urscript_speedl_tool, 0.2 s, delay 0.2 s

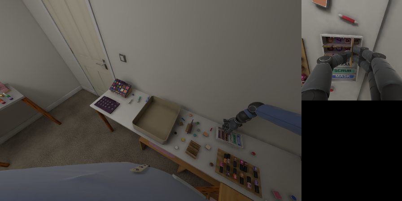R 695 901 403, 3 100 4, 42 -5 90, 0, tips 0 -11 176, 15 11 178, -15 10 178. Base. Camera 967, 0 76 65, 100 1 0

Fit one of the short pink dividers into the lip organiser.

speedl(in_tool([-0.002, -0.004, -0.008, -0.05, 0.02, -0.04]), a=5)
rq_move(255)
set_thumb([0.000, 0.000, 0.000])
set_index([0.000, 0.000, 0.000])
set_middle([0.000, 0.000, 0.000])
set_base([0.001, 0.000, 0.01])
